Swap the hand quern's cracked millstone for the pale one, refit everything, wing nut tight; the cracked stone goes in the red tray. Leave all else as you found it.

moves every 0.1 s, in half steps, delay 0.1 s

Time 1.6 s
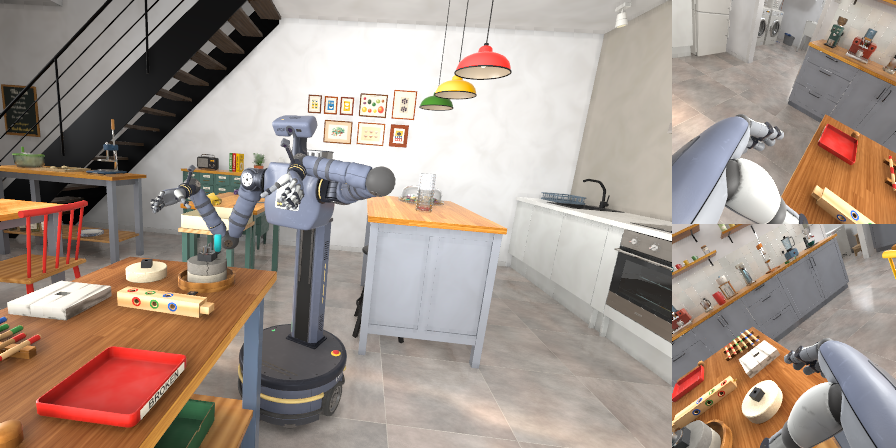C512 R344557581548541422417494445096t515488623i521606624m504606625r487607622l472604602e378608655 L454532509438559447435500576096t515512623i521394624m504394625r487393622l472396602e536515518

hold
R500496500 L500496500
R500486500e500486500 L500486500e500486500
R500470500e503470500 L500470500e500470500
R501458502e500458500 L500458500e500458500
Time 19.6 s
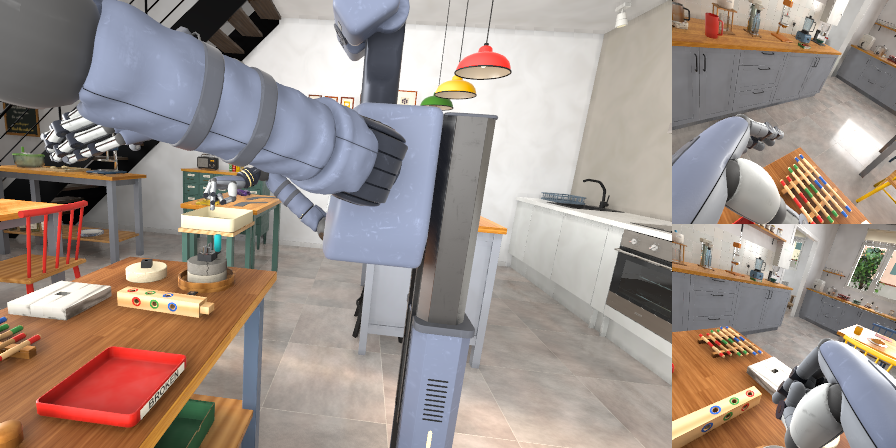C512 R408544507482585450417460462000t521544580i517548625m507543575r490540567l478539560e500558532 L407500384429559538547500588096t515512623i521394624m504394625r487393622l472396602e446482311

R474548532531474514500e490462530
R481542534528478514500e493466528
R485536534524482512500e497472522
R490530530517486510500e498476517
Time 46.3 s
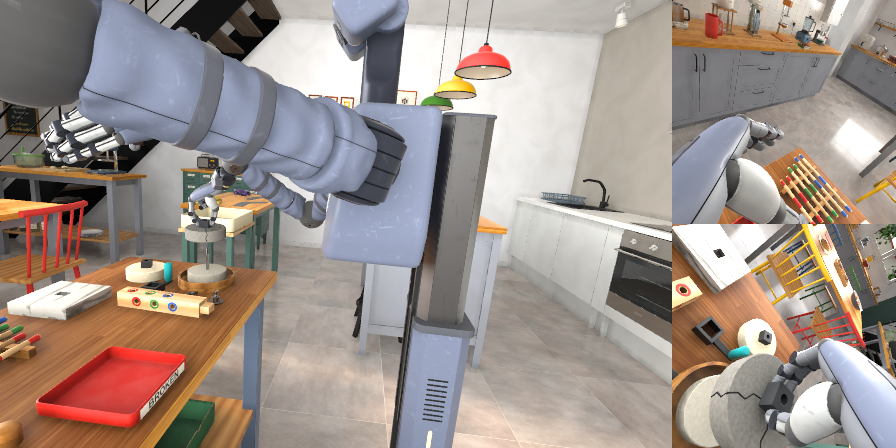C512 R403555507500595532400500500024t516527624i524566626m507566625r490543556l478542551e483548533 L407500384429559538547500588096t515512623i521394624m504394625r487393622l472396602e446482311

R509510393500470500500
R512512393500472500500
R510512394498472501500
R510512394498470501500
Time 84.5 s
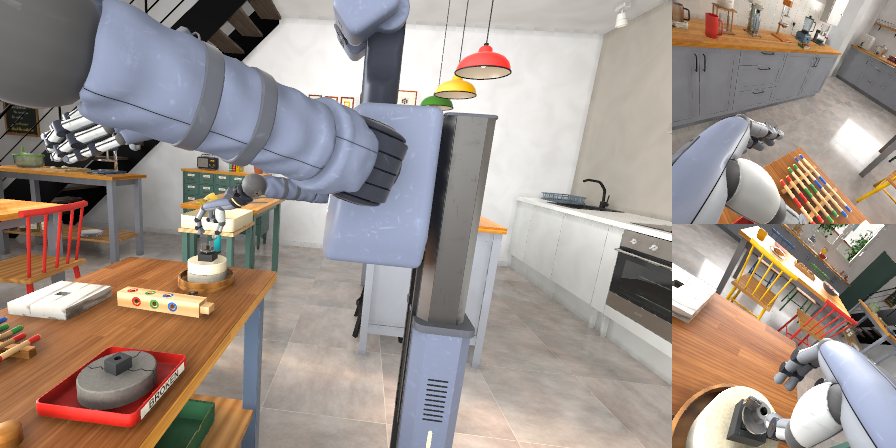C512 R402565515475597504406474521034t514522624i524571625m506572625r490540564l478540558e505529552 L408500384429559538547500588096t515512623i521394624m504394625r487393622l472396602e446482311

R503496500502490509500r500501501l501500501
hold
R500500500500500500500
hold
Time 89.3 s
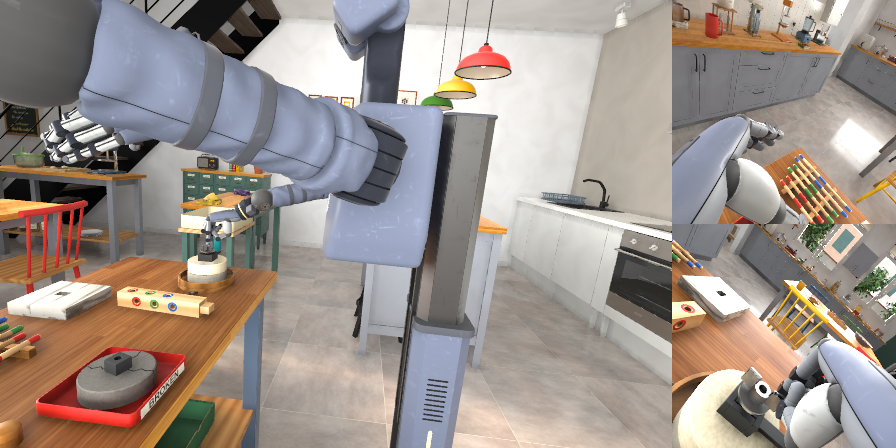C512 R403575521467594495407467487000t521544581i517550625m506543575r490540566l478538559e513520556 L407500384428559538547500588096t515512623i521394624m504394625r487393622l472396602e446482311

R524502442500490500500i500498499
R488500441500490500500
R456500455500490500500e453534488
R440500487500492500500i500502501
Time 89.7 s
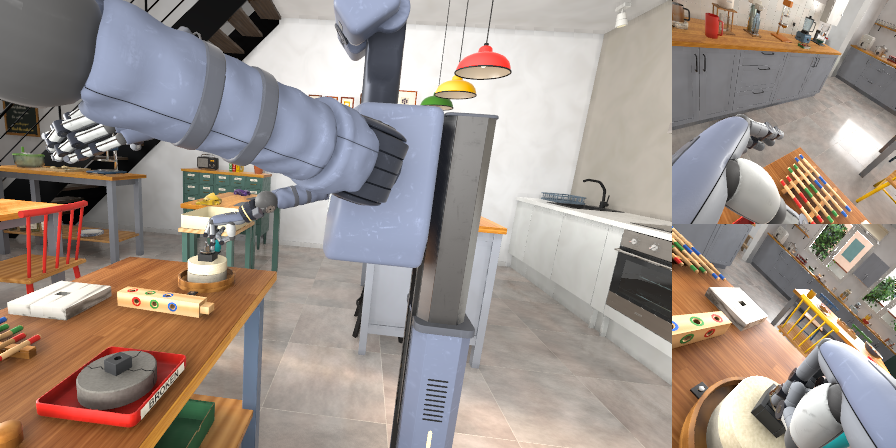C512 R406576511468594493408467480000t521544580i518545624m506543575r490540566l478538559e514520556 L408500384428559538547500588096t515512623i521394624m504394625r487393622l472396602e446482311

R444500522500492500500i499502501
R466500548500490500500
R499500561500490500500i499504501
R531500554500492500500i499505502
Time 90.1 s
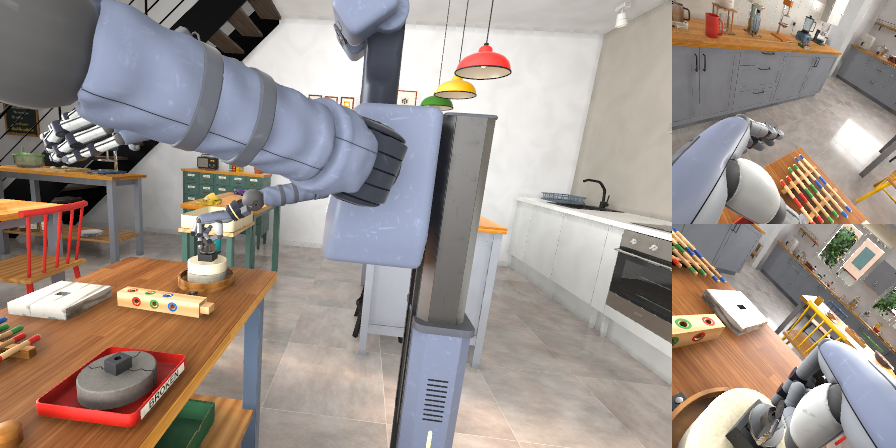C512 R396576516468594491409467473000t521544581i518546624m506543575r490540566l478538559e506521555 L407500384429559538547500588096t515512623i521394624m504394625r487393622l472396602e446482311

R556500531500492500500i499502501
R560502497500492500500i500499500
R548502461500490500500
R518502441500490500500
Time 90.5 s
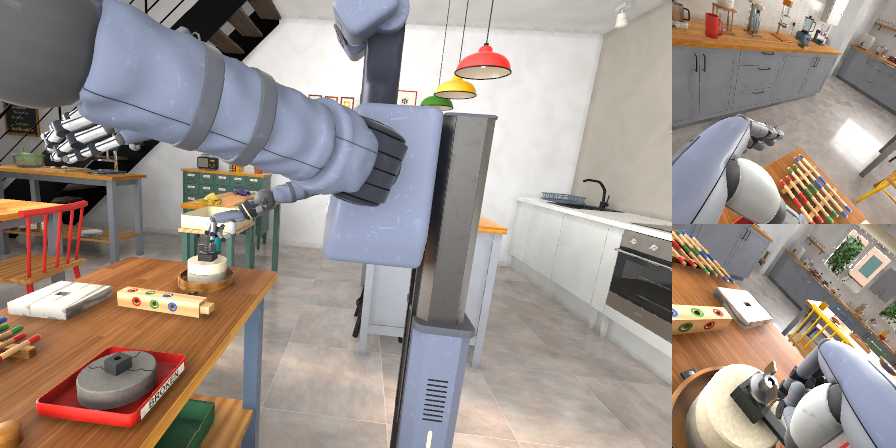C512 R407576520469594489411467468000t521544581i517552626m506543575r490540566l478538559e513513558 L408500384428559538547500588096t515512623i521394624m504394625r487393622l472396602e446482311

R481500439499490498500i500497499
R453500461499490498500
R437500493500492500500
R446502525500492500500i500501500
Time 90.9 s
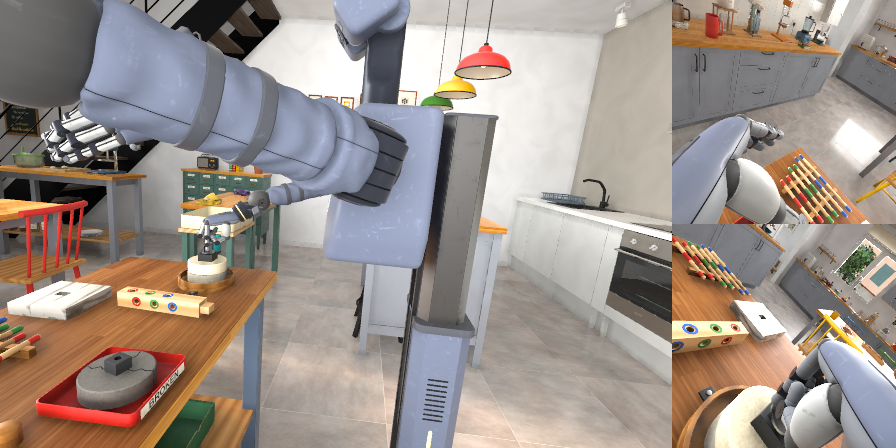C512 R402576510470595486414467462000t521544581i518545624m506543575r490540566l478538559e509517557 L408500384428559538547500588096t515512623i521394624m504394625r487393622l472396602e446482311

R470500553500490500500i499503501
R504500562501490502500
R537500552501492502500
R557500522500492500500
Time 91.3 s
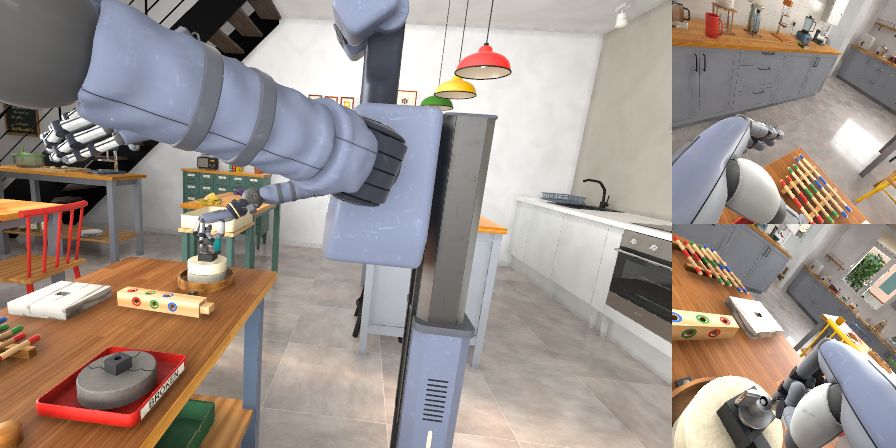C512 R398577519471594485416467456000t521544581i517550625m506543575r490540566l478538559e505519556 L407500384429559538547500588096t515512623i521394624m504394625r487393622l472396602e446482311

R560500487500490500500i500499500
R540502460500490500500
R507502442500490500500i500497499
R482500446500492500500i500497499
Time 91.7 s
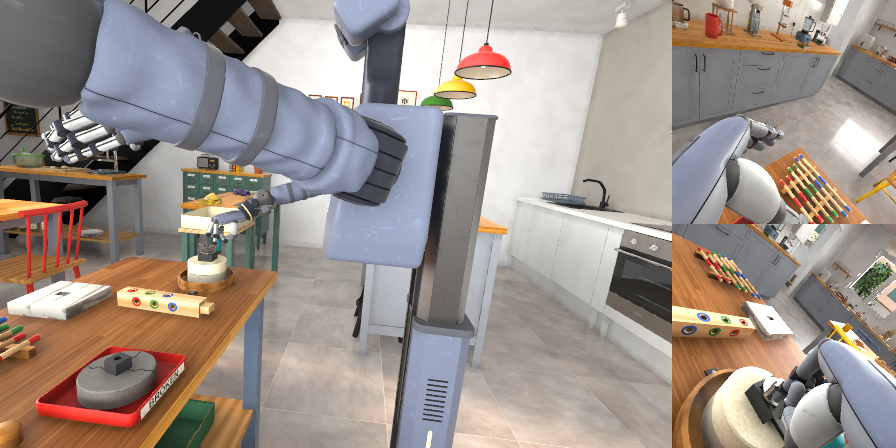C512 R408577517472594483419467451000t521544581i517549625m506543575r490540566l478538559e513515557 L408500384428559538547500588096t515512623i521394624m504394625r487393622l472396602e446482311

R471500464
R470500483
R476500495
R484500499i499503501
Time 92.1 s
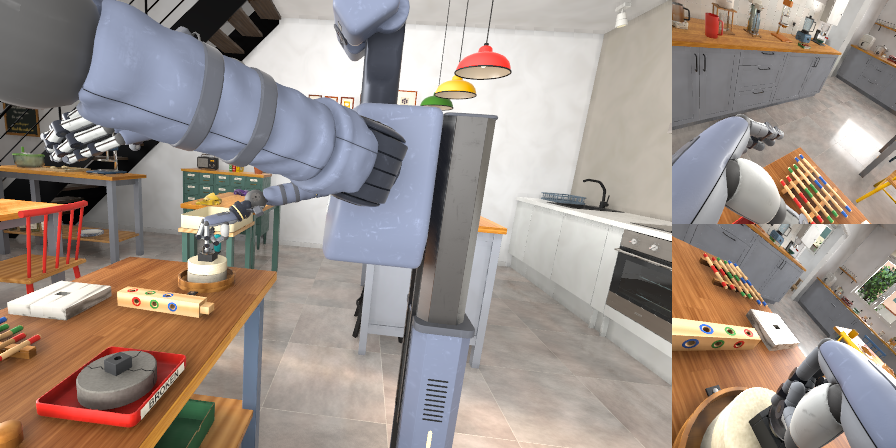C512 R402577510472594482421467449000t521544580i518543623m506543575r490540566l478538559e507519556 L408500384429559538547500588096t515512623i521394624m504394625r487393622l472396602e446482311

R490500503i499504502
hold
Ri499506502
Ri498511504
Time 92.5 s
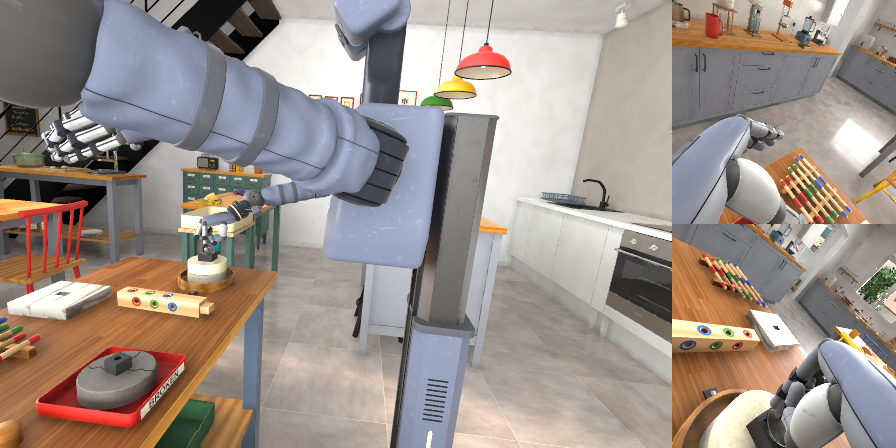C512 R401577509473594482421467449000t521544580i519540621m506543575r490540566l478538559e506520555 L408500384428558538547500588096t515512623i521394624m504394625r487393622l472396602e446482311

R494500505i498512505
R489500506i497513505
R486500505i497513504
Ri498512504
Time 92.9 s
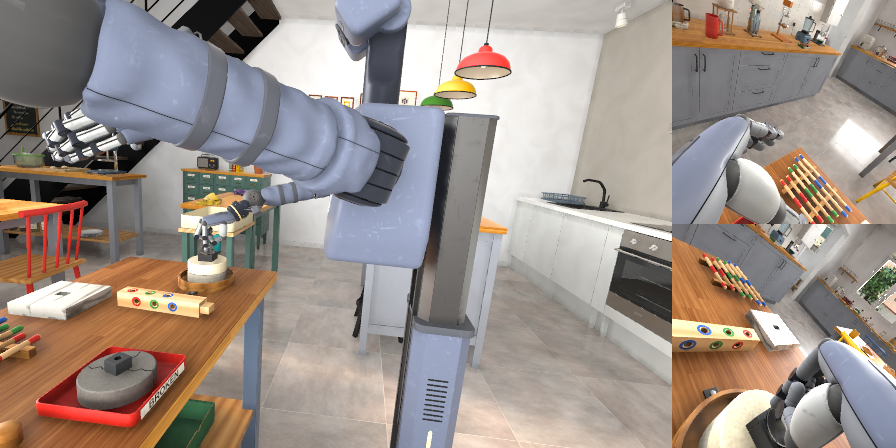C512 R401577510473595482421467449000t521544580i518541622m506543575r490540566l478538559e505520555 L408500384428558538547500588096t515512623i521394624m504394625r487393622l472396602e446482311

Ri497514505
Ri497515505
Ri497516505
R494500505i497516505
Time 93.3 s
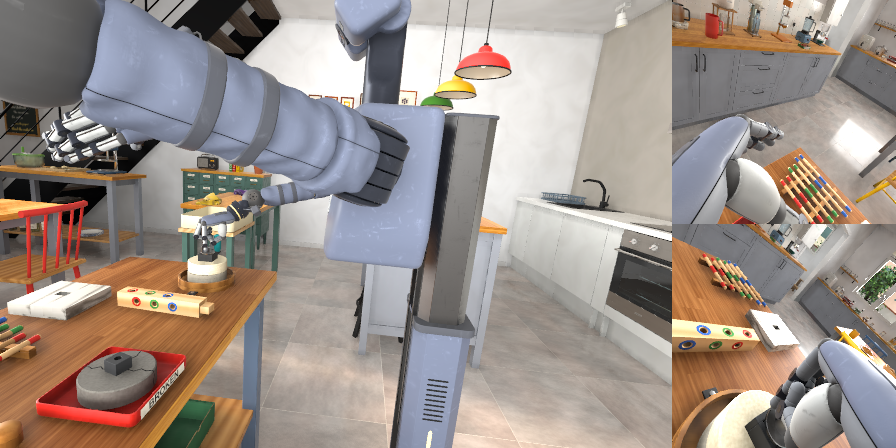C512 R401577510473595482421467448000t521544580i518542622m506543575r490540566l478538559e505521555 L408500384428558538547500588096t515512623i521394624m504394625r487393622l472396602e446482311

R500500503i497519505
R506500501i497519505
R507500500i497517504
Ri497515503
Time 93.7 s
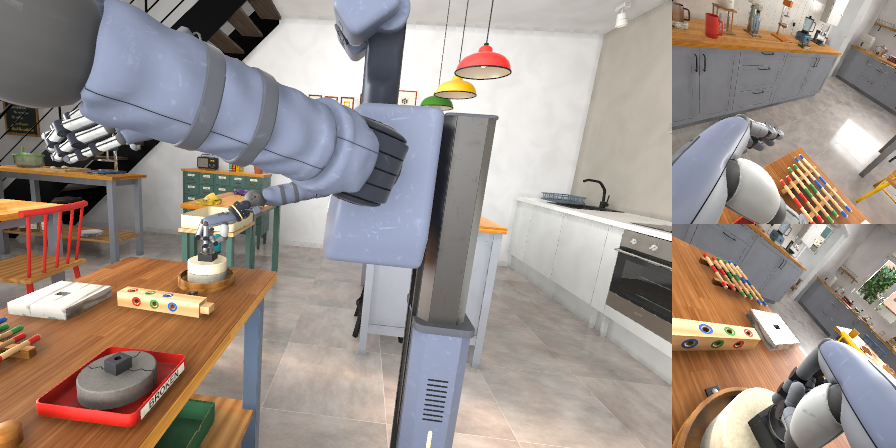C512 R403577510473594482421467449000t521544581i517549625m506543575r490540566l478538559e506520556 L408500384428559538547500588096t515512623i521394624m504394625r487393622l472396602e446482311

R493498500
R486498501i498511502
R482498503i498511502
R482498506
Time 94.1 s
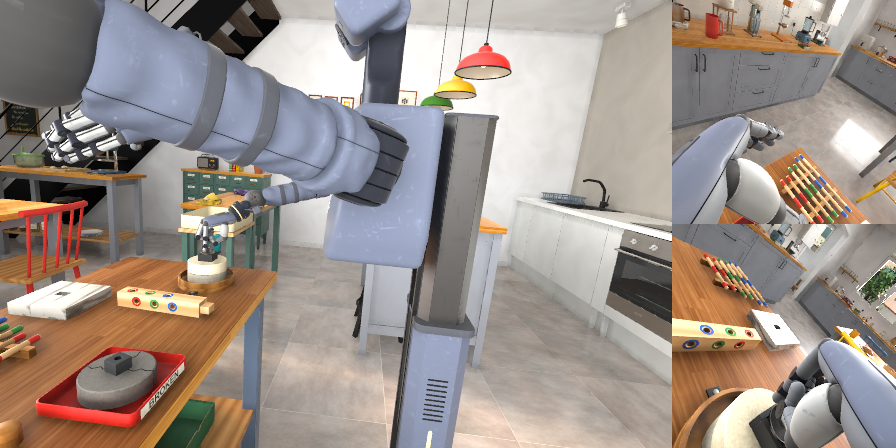C512 R402577509473595482421467448000t521544581i517548625m506543575r490540566l478538559e506520556 L408500384428558538547500588096t515512623i521394624m504394625r487393622l472396602e446482311

R480498507
R482498509
Ri497515504e492496499
hold
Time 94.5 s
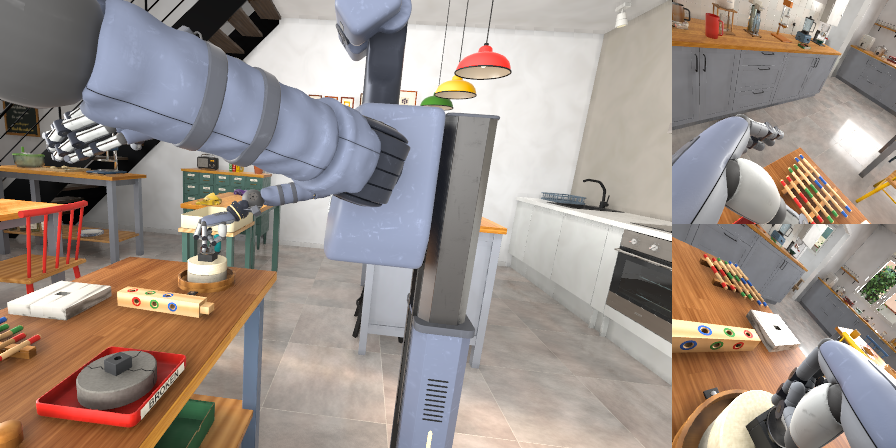C512 R401577509473595482421467448000t521544580i518546624m506543575r490540566l478538559e505521555 L408500384428558538547500588096t515512623i521394624m504394625r487393622l472396602e446482311

R487500510i497516504
Ri497517504
R493500508i496518504
R502500506
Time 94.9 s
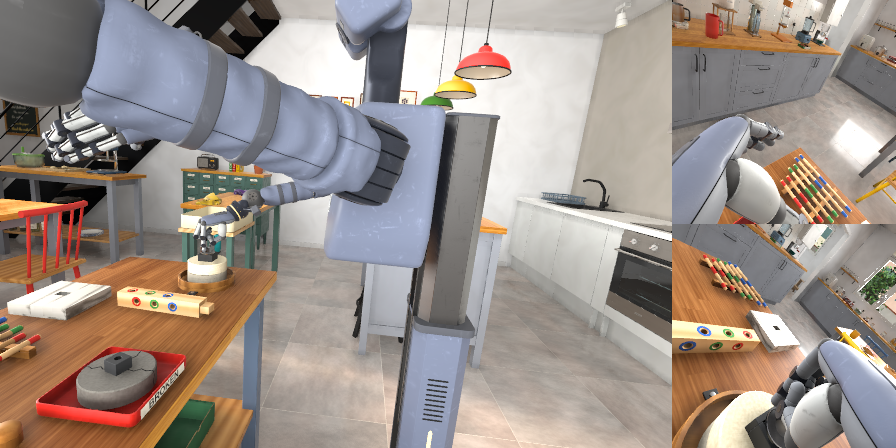C512 R401577509473594482421467448000t521544581i518545623m506543575r490540566l478538559e505520555 L408500384428558538547500588096t515512623i521394624m504394625r487393622l472396602e446482311

R508502504i496522505
R508500504i497515504
R501500502
R491498502i499505501
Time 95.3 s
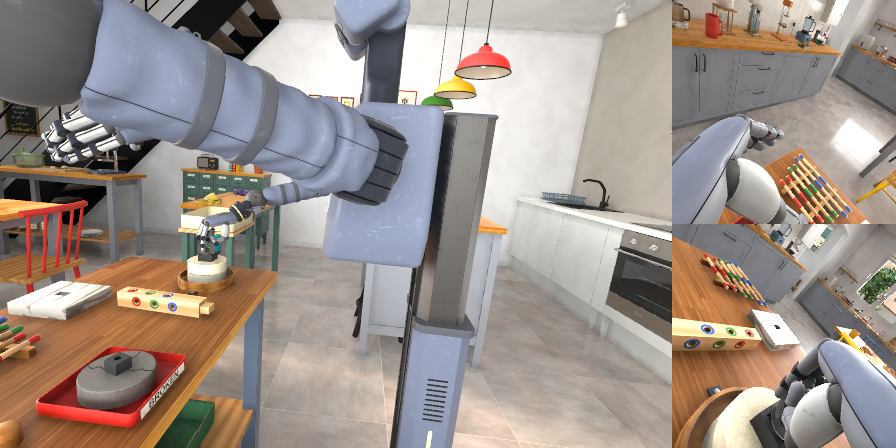C512 R403577510473594482421467449000t521544581i516557626m506543575r490540566l478538559e507519556 L408500384428559538547500588096t515512623i521394624m504394625r487393622l472396602e446482311

R486498501i499503500
R484498502i499502500
R484500505i499502501
R484500509i499502501
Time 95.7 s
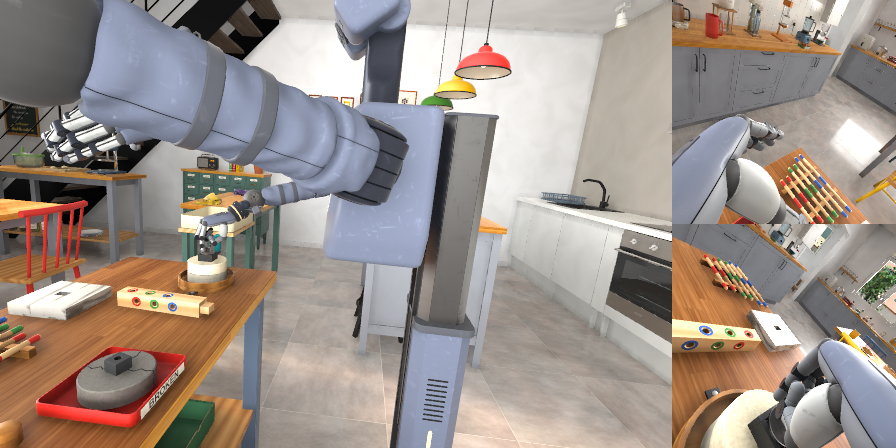C512 R402577509473595482421467448000t521544581i517551624m506543575r490540566l478538559e506519555 L408500384428558538547500588096t515512623i521394624m504394625r487393622l472396602e446482311

R486500511i499502501
Ri499502501
Ri499502501
Ri499502501
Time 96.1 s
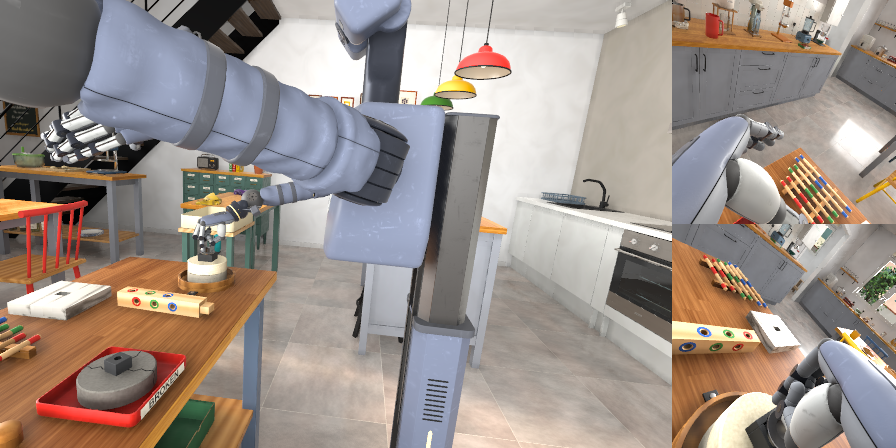C512 R401577509473594482421467448000t521544581i518546623m506543575r490540566l478538559e505520555 L408500384428558538547500588096t515512623i521394624m504394625r487393622l472396602e446482311

Ri499503501
R497500512i499502501
R506500511
R512500509i500499500
R513500508i500498499
R508500504i500496499
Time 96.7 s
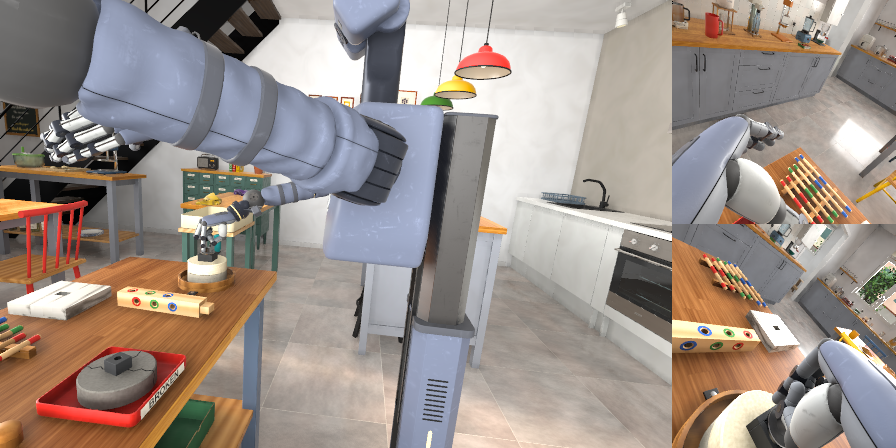C512 R402577509472594482421467449000t521544581i517548624m506543575r490540566l478538559e506519556 L407500384429559538547500588096t515512623i521394624m504394625r487393622l472396602e446482311

R497500500i500501501
R489500498i500503501
R487500502
R490500503
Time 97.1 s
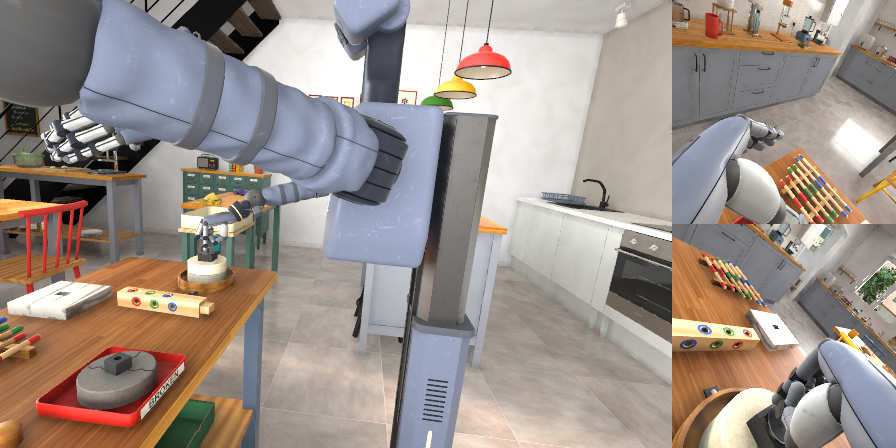C512 R402577510472594482421467449000t521544580i518546624m506543575r490540566l478538559e506519556 L408500384428559538547500588096t515512623i521394624m504394625r487393622l472396602e446482311

R489500506i499502501
R489500506i499506502
Ri498506502
hold
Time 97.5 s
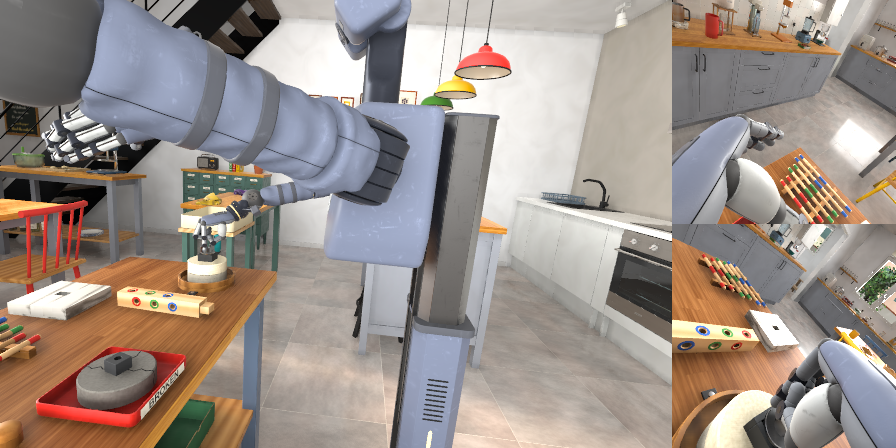C512 R401577509473594482421467449000t521544580i518542622m506543575r490540566l478538559e505520555 L408500384428558538547500588096t515512623i521394624m504394625r487393622l472396602e446482311

hold
Ri498508503
R496502508i498509503
R502502506i498510504
R507502502i498511504
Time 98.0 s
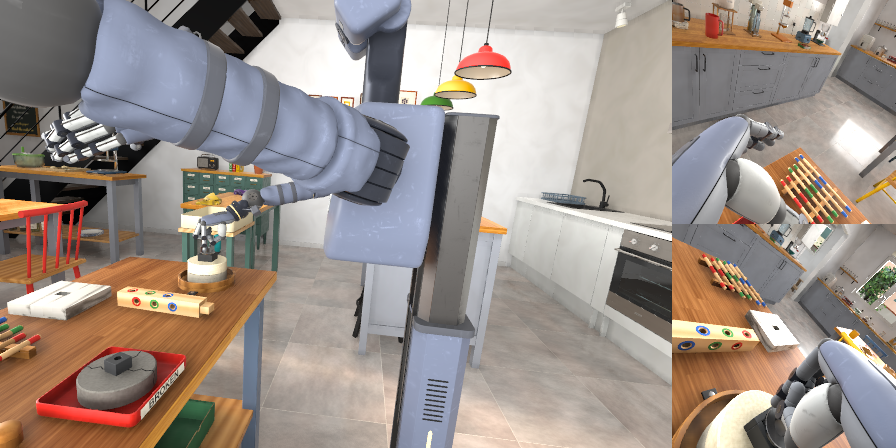C512 R401577510473594482421467449000t521544580i518544623m506543575r490540566l478538559e505520555 L408500384428558538547500588096t515512623i521394624m504394625r487393622l472396602e446482311

R508500501i498511503
R508490501
R503468500i498507502
R500444497
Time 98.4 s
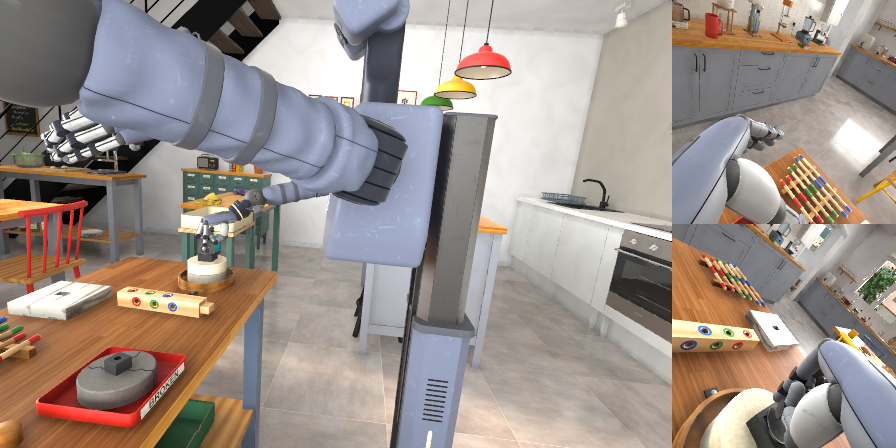C512 R403575510472594482421467449000t521544581i517551625m506543575r490540566l478538559e507519556 L407500384429559538547500588096t515512623i521394624m504394625r487393622l472396602e446482311

R498428491
R495426476i500498499
R489432458i501494498
R485442446i501494498
